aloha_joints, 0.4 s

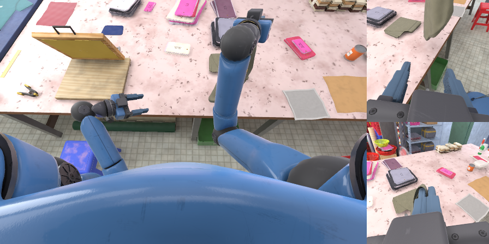R joints -16 28 135 -46 -95 -2, 579 -241 675, 81 -52 -28, -47 -85 24, 3. L joints 28 -5 126 66 -103 -76, 436 181 407, 42 -78 -45, -91 -37 -21, 60. Torso joints 830. Base. Head 0 66. Camera 90 1 983, 41 0 -91, 0 -100 0
[0.493, -0.094, 2.192, 1.155, -1.798, -1.334, 0.63, -0.276, 0.495, 2.354, -0.810, -1.653, -0.035, 0.04, 0.830, 0.000, 0.000, 0.000, 0.001, 1.152]

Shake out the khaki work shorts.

[0.490, -0.094, 2.193, 1.153, -1.796, -1.333, 0.63, -0.275, 0.494, 2.354, -0.811, -1.649, -0.033, 0.02, 0.830, -0.035, 0.064, 0.002, 0.001, 1.152]
